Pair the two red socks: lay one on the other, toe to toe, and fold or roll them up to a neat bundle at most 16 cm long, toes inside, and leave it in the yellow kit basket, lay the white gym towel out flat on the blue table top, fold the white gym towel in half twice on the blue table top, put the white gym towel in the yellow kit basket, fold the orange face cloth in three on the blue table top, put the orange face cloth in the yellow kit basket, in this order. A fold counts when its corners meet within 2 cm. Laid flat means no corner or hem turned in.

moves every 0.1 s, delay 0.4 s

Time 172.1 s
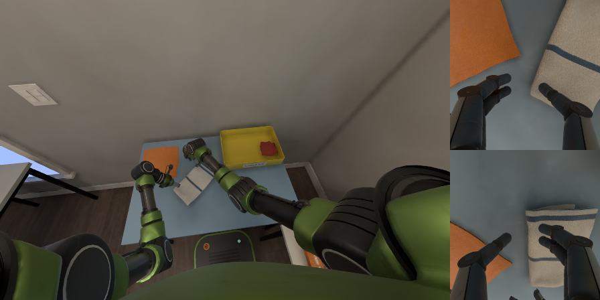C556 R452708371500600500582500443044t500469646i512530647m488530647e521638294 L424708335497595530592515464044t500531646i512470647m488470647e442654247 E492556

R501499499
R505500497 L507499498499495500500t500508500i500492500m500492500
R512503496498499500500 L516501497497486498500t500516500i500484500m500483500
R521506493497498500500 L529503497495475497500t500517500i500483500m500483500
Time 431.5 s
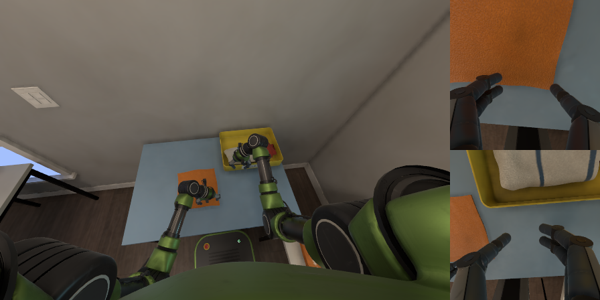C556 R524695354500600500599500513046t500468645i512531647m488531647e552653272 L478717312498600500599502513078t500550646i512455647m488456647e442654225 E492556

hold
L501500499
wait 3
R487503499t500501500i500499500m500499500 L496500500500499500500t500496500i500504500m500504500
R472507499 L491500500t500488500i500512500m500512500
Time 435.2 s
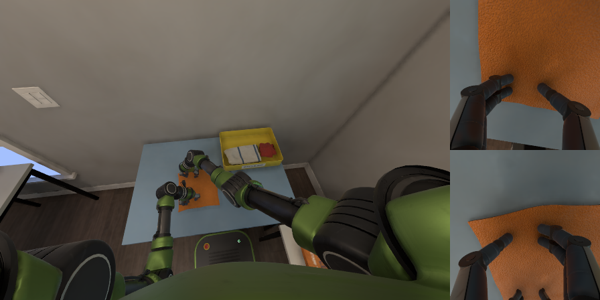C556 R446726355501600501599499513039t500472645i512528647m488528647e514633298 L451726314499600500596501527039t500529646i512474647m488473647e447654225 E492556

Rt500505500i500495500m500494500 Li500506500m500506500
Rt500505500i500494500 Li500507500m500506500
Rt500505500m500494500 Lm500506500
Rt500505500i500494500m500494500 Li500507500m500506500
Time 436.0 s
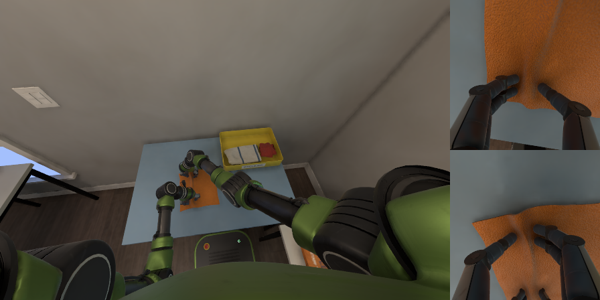C556 R446726355501600501599499513026t500479646i512521647m488521647e515633298 L451726314499600500596501527030t500530646i512483647m488482647e447654225 E492556

R501502498t500505500i500493499m500493499 Li500505500
Rt500506499m500493499 L500501499i500506500m500506500
Rt500506500i500495500m500494500 Li500506500m500507500
R502501498t500505500i500495500m500494500 Li500506500
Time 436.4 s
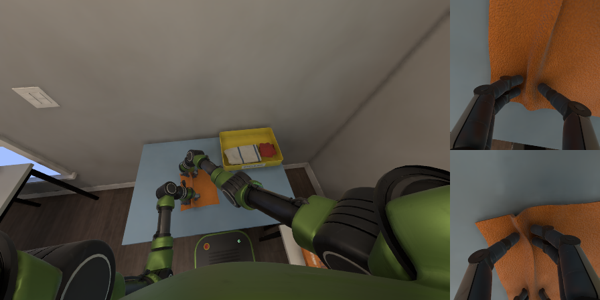C556 R446726355501600501599499513015t500484646i512516647m488517647e515633298 L451726314499600500596501527023t500529646i512490647m488488647e447654225 E492556

Rt500505500i500495500m500494500 Li500506499m500507499
Rt500506499i500494499m500493499 Lt500496499i500503498m500503498
Rt500502499i500494499m500493499 Lt500491498i500506497m500506497
Ri500493499m500495499 L501501499t500486496i500508496m500508496
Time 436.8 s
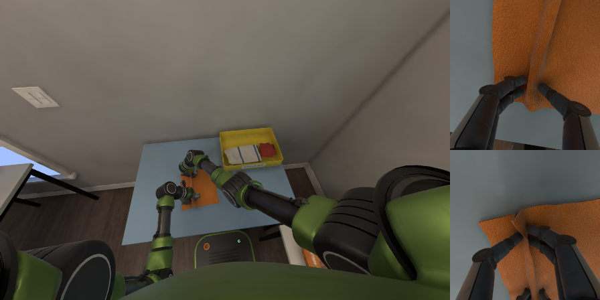C556 R446726354501600501599499513006t500489646i512511647m488512647e515633298 L451726314499600500596501527018t500530646i512495647m488493647e448654225 E492556

Rt500505498i500496499m500496498 Lt500487496i500508496m500508496
Rt500511496i500493497m500492497 Lt500489497i500508496m500507497
Rt500515493i500490495m500489495 Li500509496
Rt500516493i500489495m500488495
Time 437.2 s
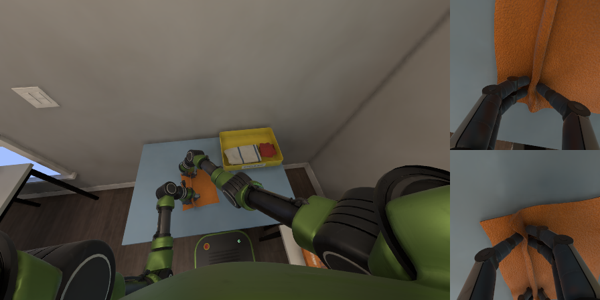C556 R446726354501600500599499513003t500489646i512509647m488509648e515633297 L451726313499600500596501527008t500525645i512499646m488500645e448654225 E492556

R502501498
Lt500490497
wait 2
R509491496500501500500 L506489496500501500500
R516480493500502500500 L511478493500502500500
R525467490500504500500 L518466489500504500500
R531459488500505500500 L522460487501505499500i500510495m500505498
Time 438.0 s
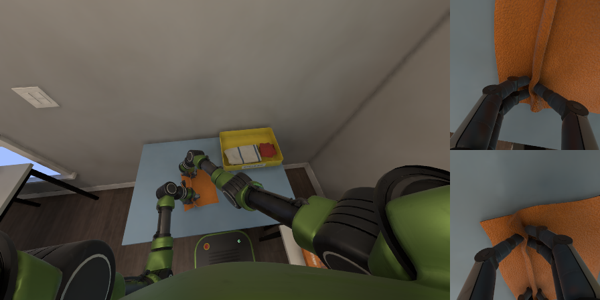C556 R446726354501600501599499513000t500490646i512508647m488507647e515633297 L451726313499600500596501527005t500523644i512499646m488503644e448654225 E492556

R536457486500507500500 L522458487501506499500
R538458486499509500500 L521459487501507499500
R539460485499513500500 L518460489501511500500t500492498i500509496
R540461485499517500500 L516462489502515501500m500506497
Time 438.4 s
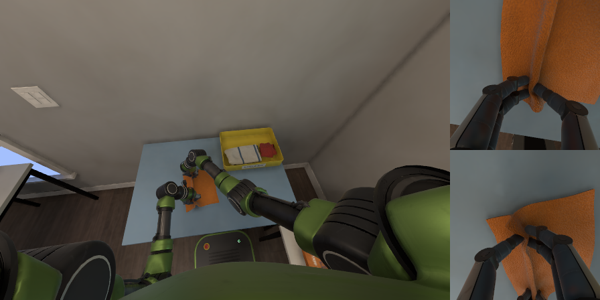C556 R450721352501600500599499511000t500490646i512508647m488507647e522640291 L454720311499600500597501525004t500522644i512498646m488503644e448653221 E492556

R542463484500519499500 L514464490503518501500
R543464483500520499500 L513466489503519501500
R544465483500521499500 L512466490503519501500t500492498m500507497
R542466484500521500500 L512467490503518501500
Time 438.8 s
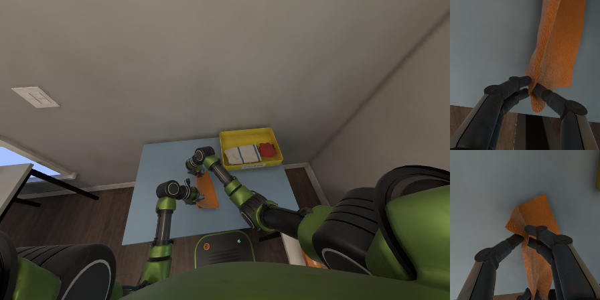C556 R462706348500600500600500501000t500490646i512508647m488507647e533648280 L461706307500600501599500516001t500520643i512502645m488502645e446653218 E492556

R538470485500519500500 L510470492503516501500
R531475488500515499500 L509476493502513501500
R520484491500510499500 L505485495501509501500t500491497
R510492496 L503493497
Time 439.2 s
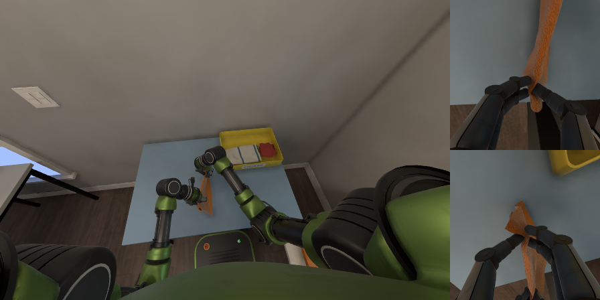C556 R478693342500600500597500475000t500491646i512508647m488507647e545653267 L466692304499600506600502492001t500520644i512502645m488502645e444653217 E492556

hold
hold
hold
hold
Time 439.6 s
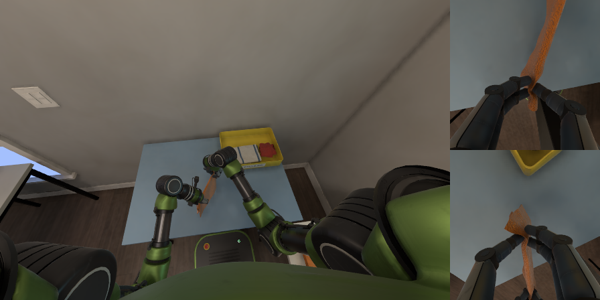C556 R487685338500600500591500459000t500491646i512508647m488507647e549654261 L468685302499600509597503477001t500520644i512502645m488502645e443653219 E492556

hold
hold
hold
R492506504 L491506504
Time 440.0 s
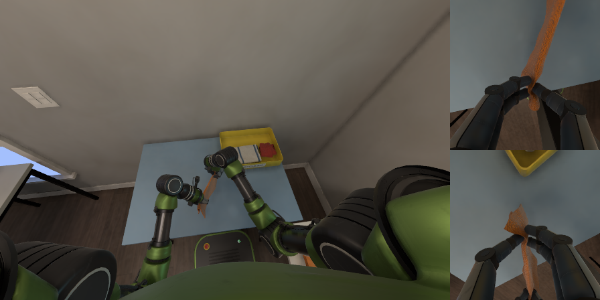C556 R488685338500600500591500459000t500491646i512508647m488507647e549654261 L468685302499600509597503477001t500520644i512502645m488502645e444653219 E492556

R483514508 L482514508
R474520513499500500500 L474520513
R469523515 L470523515
R467524517 L467524516502500500500
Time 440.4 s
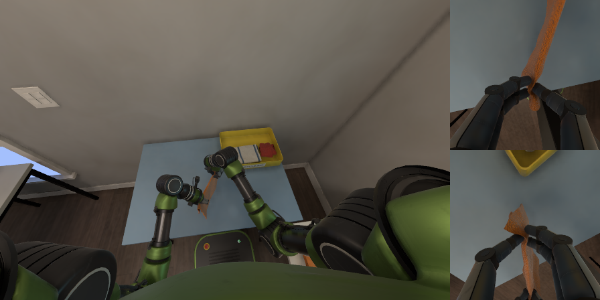C556 R488685338500600500591500459000t500491646i512508647m488507647e549654261 L468685302499600509597503477001t500520644i512502645m488502645e443653219 E492556

R466525517 L465525517503500500500
R465525517 L464525517504500501500
R464525518501500501500 L464525518504500501500
R463525519 L464525518505500501500
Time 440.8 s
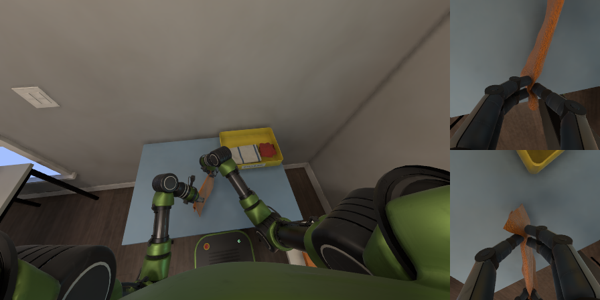C556 R479692343501600499591499459000t500491646i512508647m488507647e543653268 L460692307499600508597503477001t500520644i512502645m488502645e446654222 E492556

R465524518 L465525517504500501500
R476522512 L475523512501500501500
R489520505 L488521506496500501500
R505519497 L504518498492500500500
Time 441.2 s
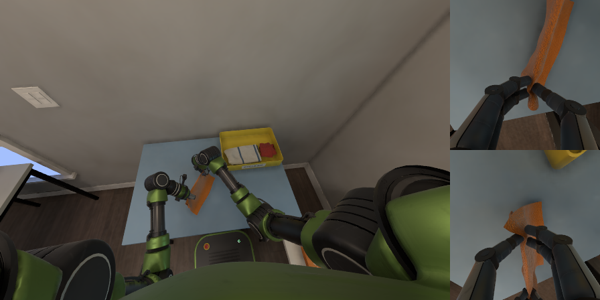C556 R468700348501600499591499459000t500491646i512508647m488507647e538651274 L449699312499599512597504477001t500520644i512502645m488502645e448654225 E492556

R516517491 L516516492491500499500
R524516487 L523515488491500499500
R524514487 L524514487492500499500
R517509491 L517510490
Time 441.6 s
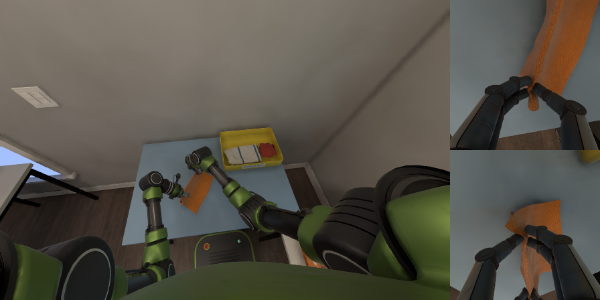C556 R459708353501600499591499459000t500491646i512508647m488507647e531647280 L440708317499599513597504477001t500520644i512502645m488502645e448655231 E492556

hold
R503501498
hold
hold
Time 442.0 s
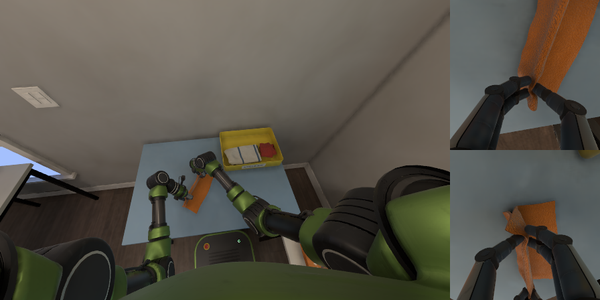C556 R466714349500600500591500459000t500491646i512508647m488507647e536650275 L446714314500600501597501477001t500520644i512502645m488502645e447655232 E492556

hold
hold
hold
L501499500
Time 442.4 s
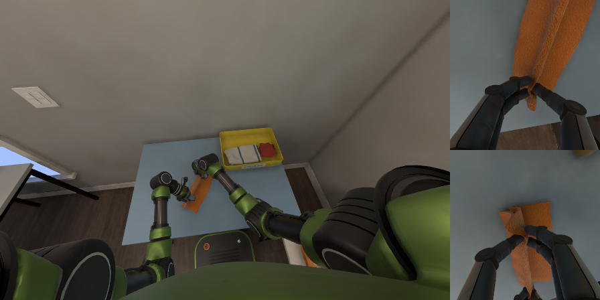C556 R467715349500600500591500459000t500491646i512508647m488507647e537650274 L447715313500600500597500477001t500520644i512502645m488502645e447655232 E492556

hold
hold
L501499499
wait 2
R508503497500499500500 L510503495500501500500
R516506496500498500500 L520507490499502500500
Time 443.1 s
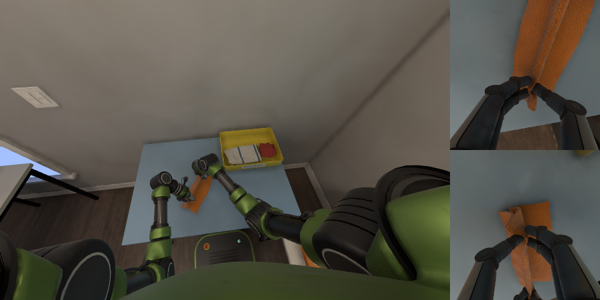C556 R467715349500600500591500459000t500491646i512508647m488507647e537650274 L447715313500600500597500477001t500520644i512502645m488502645e447655232 E492556

R523510494500497500500 L528510487499504500500
R523511494500496501500 L530512486500504500500
R518516495 L523516488500503500500
R511518497 L515518492500502500500
R505514499 L506514495
R502507501 L502508497
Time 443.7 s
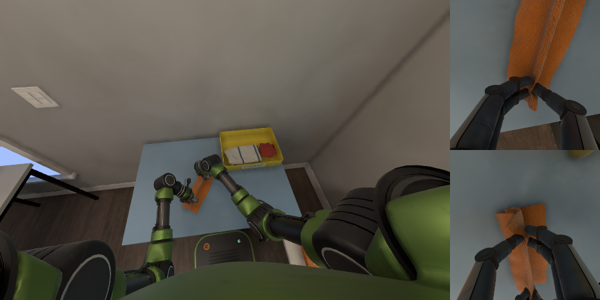C556 R471717348500600499592500461000t500491646i512508647m488507647e540651273 L453717311500600500597500475001t500520644i512502645m488502645e447655230 E492556

R501502501501500500500
hold
hold
hold
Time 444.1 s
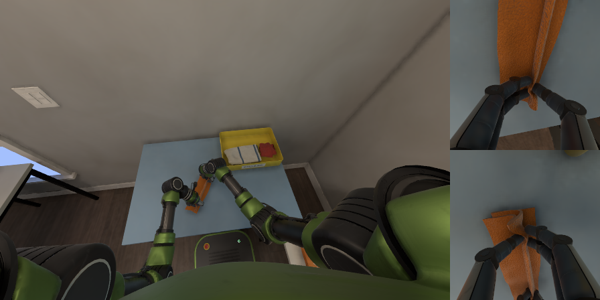C556 R475723346499600499593500463000t500491646i512508647m488507647e542652271 L459722308500600500596500472001t500520644i512502645m488502645e446654228 E492556

R501499500t500511494i500492496m500492496 L501499498t500493498i500505497m500504498
R503498500t500499498i500503499m500503499 L502499497t500499500i500491501m500490501
R504498500t500485500i500516500m500516500 L504499497t500507502i500476502m500475502
R504498499t500481500i500520500m500520500 L504499496t500509502i500472501m500472501
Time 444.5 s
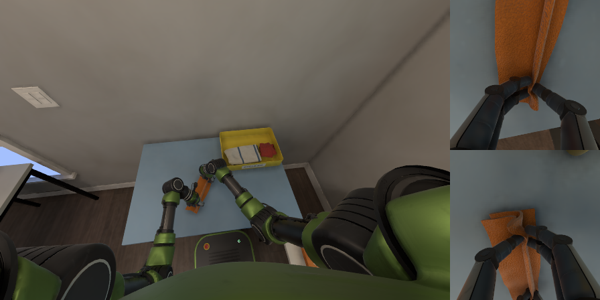C556 R476723346499600500593500463000t500491646i512508647m488507647e542652271 L459723308500600500596500472001t500520644i512502645m488502645e446654228 E492556

R504499498t500481501i500518500m500519500 L505499497t500510502i500476500m500477501
R504499497t500490500i500510500m500510500 L504499497t500505501i500487500m500488500
R505499498t500497500i500504500 L504499498t500502500i500495500
R505499498i500501500 L504499498
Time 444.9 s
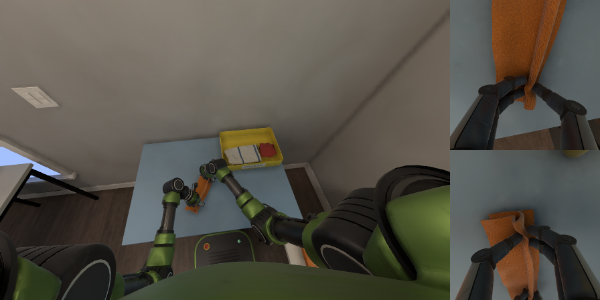C556 R477723346499600500593500463014t500484645i512515646m488515647e542652270 L460723308500600500596500472016t500522645i512489647m488489646e446654227 E492556

R505498498 L505499498
R504498497 L505499497
R504498497 L505498498
R504499497 L504498498
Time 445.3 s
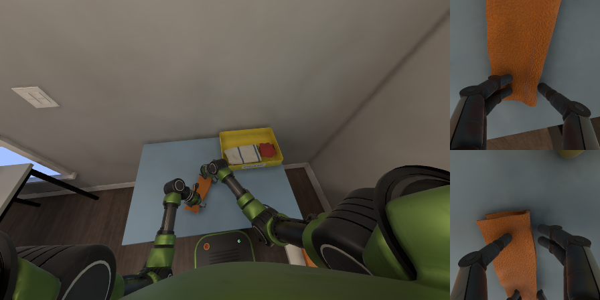C556 R478723346499600500593500463040t500471645i512528646m488528647e543653269 L461723307500600500596500472040t500529646i512472647m488472647e446654227 E492556

hold
hold
hold
R501489499 L500490499
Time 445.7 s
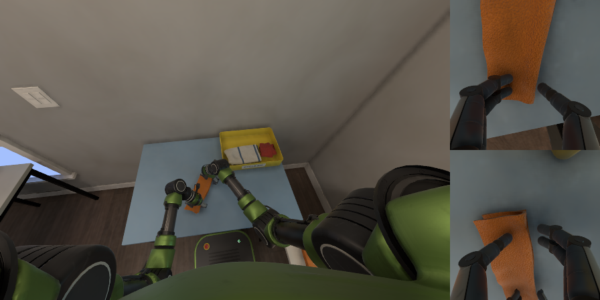C556 R479722345500600500593500463040t500471645i512528646m488528647e544653268 L462722306500600500596500472040t500529646i512472647m488472647e446654226 E492556

R500479499 L500480499
R500472500 L501472499
R500473499 L501473499
R501481499 L501481499
hold
